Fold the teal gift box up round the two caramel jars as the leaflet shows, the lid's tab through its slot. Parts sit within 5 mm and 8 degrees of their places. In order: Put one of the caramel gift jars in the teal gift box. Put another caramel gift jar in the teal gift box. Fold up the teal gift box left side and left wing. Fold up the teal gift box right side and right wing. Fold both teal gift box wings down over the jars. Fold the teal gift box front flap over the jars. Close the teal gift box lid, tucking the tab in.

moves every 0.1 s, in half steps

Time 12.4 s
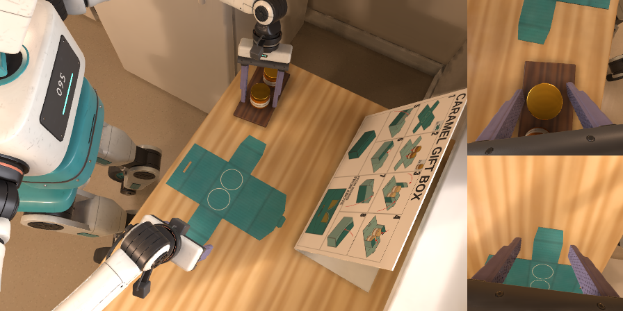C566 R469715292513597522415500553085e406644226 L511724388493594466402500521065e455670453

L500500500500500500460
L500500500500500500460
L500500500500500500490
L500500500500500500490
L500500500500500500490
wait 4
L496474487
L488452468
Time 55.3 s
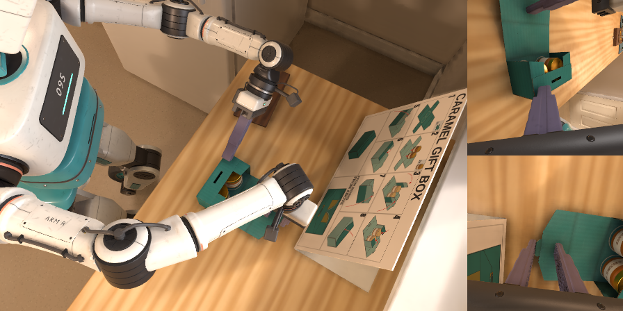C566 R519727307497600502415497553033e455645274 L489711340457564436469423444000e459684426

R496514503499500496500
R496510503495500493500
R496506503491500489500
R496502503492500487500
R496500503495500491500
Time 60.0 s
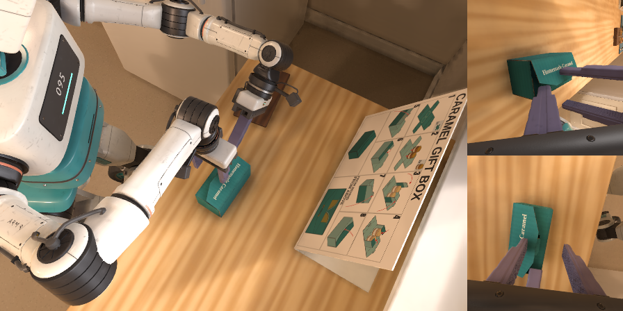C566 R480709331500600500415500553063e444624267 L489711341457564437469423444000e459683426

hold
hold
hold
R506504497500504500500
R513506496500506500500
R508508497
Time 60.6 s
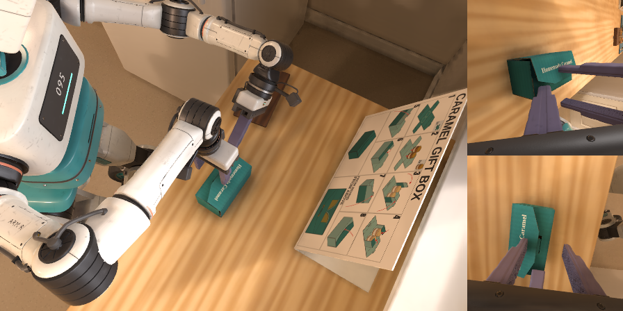C566 R482710330500600500416500555063e445625267 L489711341457564437469423444000e459683426

R502508500
R500508502
R498506504
R495506505
R493506505
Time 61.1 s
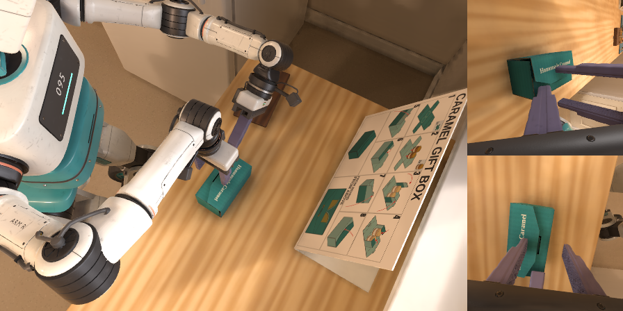C566 R481712331500600500417500555063e445625268 L489711341457564437469423444000e459683426

R496506501
R500508500
R502508498500502502500
hold
hold
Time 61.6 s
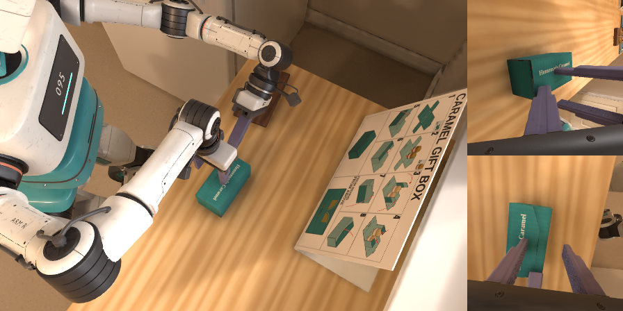C566 R481712331500600500417500556062e446625268 L489711341457564437469423444000e459683426

R500498498
R500488498
R502474500
R502466500
R500478500
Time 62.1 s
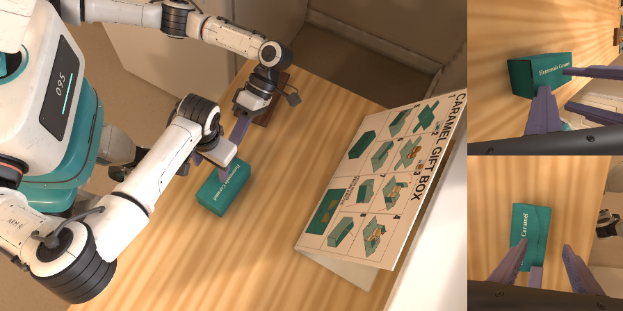C566 R481707331500600500417500556063e444624268 L489711341457564437469423444000e459684426

hold
R502500500
hold
R498498498500500500540 L500504498
R485486488500500500540 L500490498
R469472476500500500540 L502472502502498500540
R458462468500500500540 L506458517500500500540
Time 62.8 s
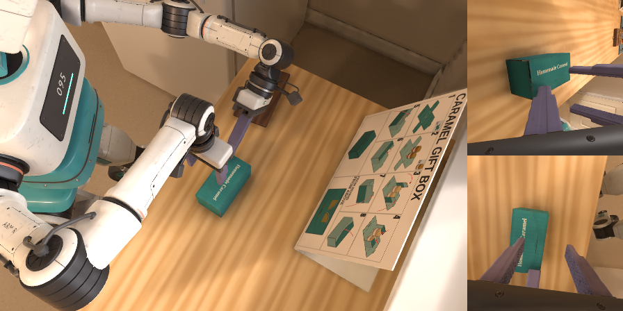C566 R478705329500600500417500556073e441622264 L490709340457564437469424443000e460682426

R452456466500500500540e457478458 L512458536500500500540
R452456464500500500525e453478458 L518460549500500500540
R453458462e455486460 L519458553500500500540
R456462466e460492465 L519458555500500500540
R465468473e467494474 L519462555500500500540
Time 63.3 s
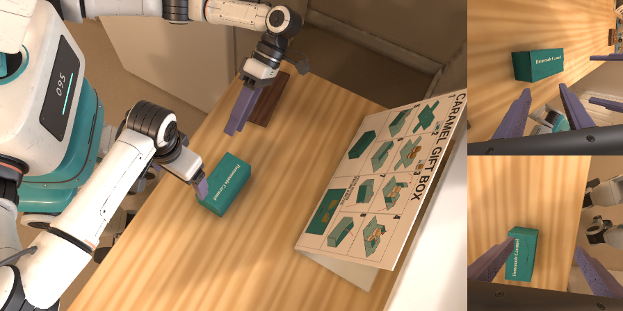C566 R464692319501600500417501556120e429617252 L494696353457564437469424443061e461675432

R480482485 L518466549500500500529
L515470540
R500500500 L507484523
hold
hold
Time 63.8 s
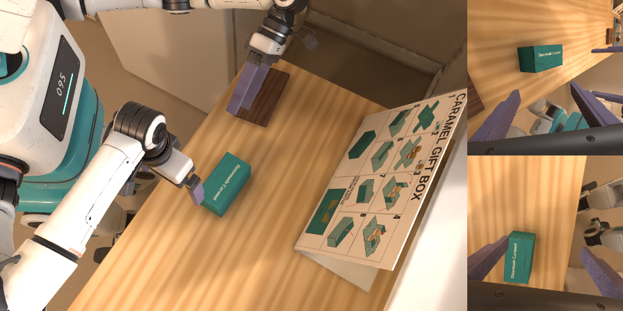C566 R462689317500600500417500556128e427617251 L497690362457564437469424443090e461671434

hold
hold
hold
R500498500 L502502498
hold
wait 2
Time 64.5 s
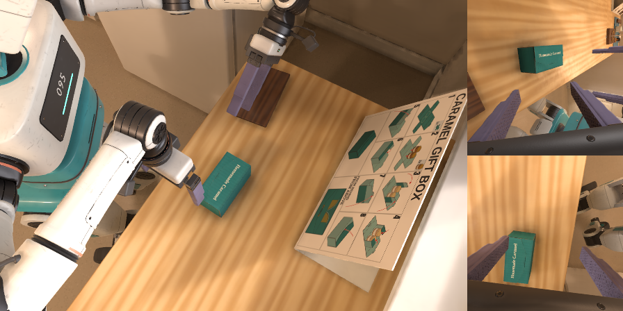C566 R462689317500600500417500556128e427617251 L497691362457564437469424443090e461671434

hold
hold
hold
hold
hold
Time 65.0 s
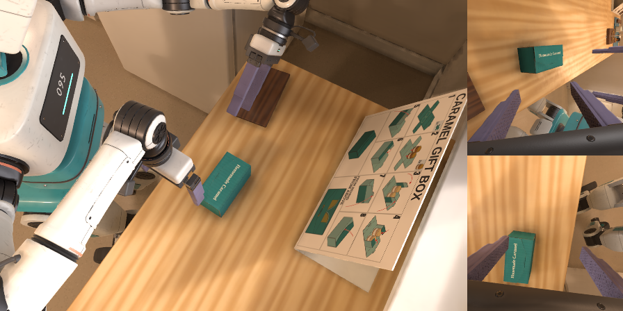C566 R462689317500600500417500556128e427617251 L497691362457564437469424443090e461671434

done
